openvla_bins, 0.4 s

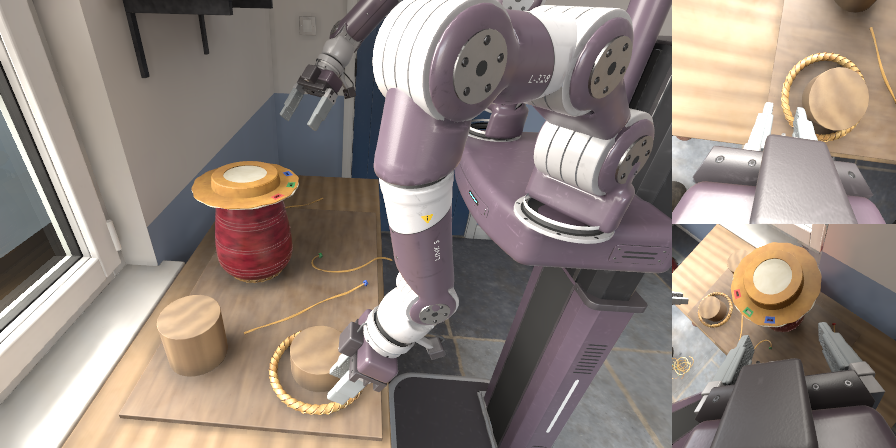R -86 -251 884, -50 87 -1, -69 -39 61, 94. L 6 246 576, -48 72 50, 7 -54 84, 31. Base. Camera 616, 2 -85 -53

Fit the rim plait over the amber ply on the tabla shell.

128 128 128 128 128 128 255 96 152 147 127 128 129 85 128 128 128
